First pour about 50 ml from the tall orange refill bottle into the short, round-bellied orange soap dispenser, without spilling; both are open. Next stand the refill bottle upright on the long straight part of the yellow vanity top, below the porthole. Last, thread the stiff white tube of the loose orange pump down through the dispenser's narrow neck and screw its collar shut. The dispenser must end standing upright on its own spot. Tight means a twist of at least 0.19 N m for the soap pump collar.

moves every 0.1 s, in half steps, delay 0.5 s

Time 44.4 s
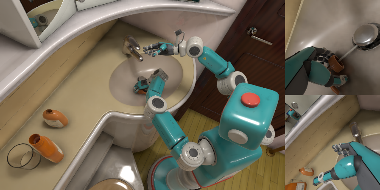C560 R525629373411511455465546581063t510492581i514569582m503570583r492570580l481569568e606638347 L526714384499600495600500491045t510497582i514442583m503442582r491441581l482441572e536667331

hold
L501498494
hold
hold
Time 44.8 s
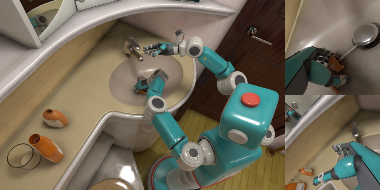C560 R525629373411511455465546581063t510492581i514569582m503570583r492570580l481569568e606638347 L526714384499600495600500491045t510497582i514442583m503442582r491441581l482441572e536667331

hold
Lt504490500i500510500m500493500r500489500l500491496
Lt504487500i500514500r500485498l498488494
Lr500486497l498489494
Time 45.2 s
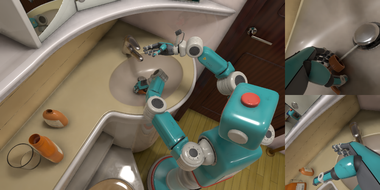C560 R525629373411511455465546581063t510492581i514569582m503570583r492570580l481569568e606638347 L525714383499600495600500491045t510497582i514442583m503442582r491441581l482441572e535667331

Lr500492498l497491494
Lt502493499i500506499
Lt502490499i500509499
Lt503491499i500510499
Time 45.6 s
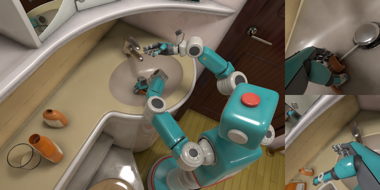C560 R525629373411511455465546581063t510492581i514569582m503570583r492570580l481569568e606638347 L525714383499600495600500491036t513489582i514450583m502437583r491432581l481434569e535667331

hold
Lt501492499
Lt499492499
hold
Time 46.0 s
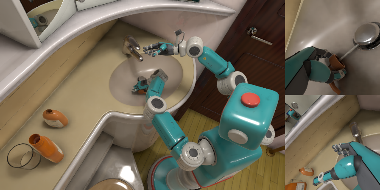C560 R525629373411511455465546581063t510492581i514569582m503570583r492570580l481569568e606638347 L525714383499600495600500491032t515486582i514453583m502435582r491424578l478425563e535667331

hold
L503492490497500500500
L502488486493500500500
L500480480487500502500
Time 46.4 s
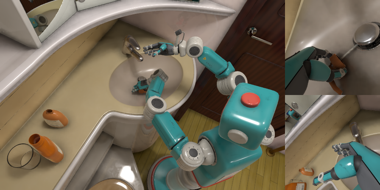C560 R525629373411511455465546581063t510492581i514569582m503570583r492570580l481569568e606638347 L525714383499600495600500491032t516486583i514454584m502435582r491424578l478425563e535667331

L501474474480500502500
L496466471477500502500
L491462470477500502500
L479452471480502502500
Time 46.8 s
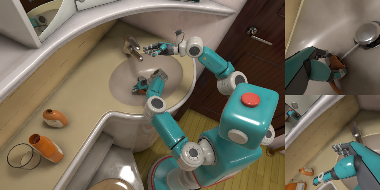C560 R525629373411511455465546581063t510492581i514569582m503570583r492570580l481569568e606638347 L525713382500600493600500491032t515487583i514454584m503435582r491424578l478425563e535666331

L466444470482506503500e486466488
L453436465486516505500
L445432458487524507500
L443430452487530507500
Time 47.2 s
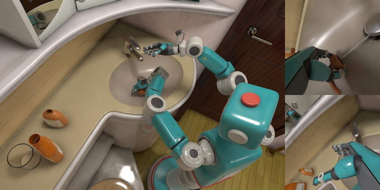C560 R525629373411511455465546581063t510492581i514569582m503570583r492570580l481569568e606638347 L524707377498598478600500491032t515487583i514454584m503435582r491424578l478425563e534663330

L444432447486534508500
L446432445486536508500
L446432445484536509500
L446432445485536511500
